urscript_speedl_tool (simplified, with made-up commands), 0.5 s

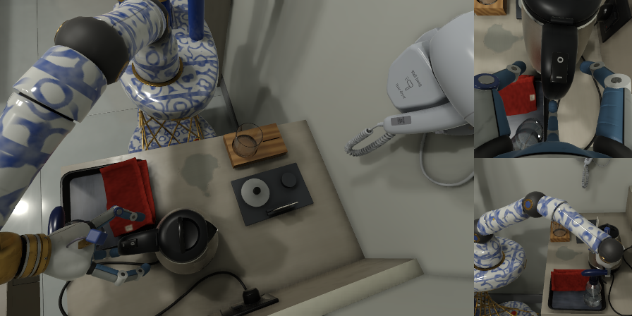R -133 547 23, 67 73 12, -15 29 -95, 95, tips 0 -55 147, 48 28 147, -48 28 147. Base. Camera 673, 13 92 37, 99 -14 0

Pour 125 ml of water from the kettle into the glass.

speedl(in_tool([-0.003, 0.000, 0.006, 0.00, 0.00, 0.00]), a=5)
rq_move(84)
set_thumb([0.000, 0.000, 0.000])
set_index([0.000, 0.000, 0.000])
set_middle([0.000, 0.000, 0.000])
set_base([0.000, 0.000, 0.000])
